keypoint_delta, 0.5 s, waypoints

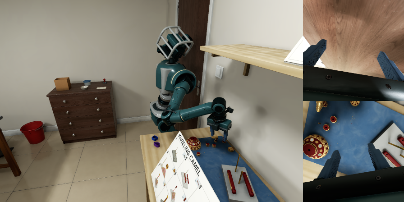R 354 557 743, 18 98 13, 68 -3 -73, 60. L 243 324 1813, 77 55 32, 37 3 -93, 110. Base. Camera 733, -1 41 91, 100 3 0

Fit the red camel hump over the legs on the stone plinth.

R340588614607466527551470493 L500500500500500500500501500 B500500500
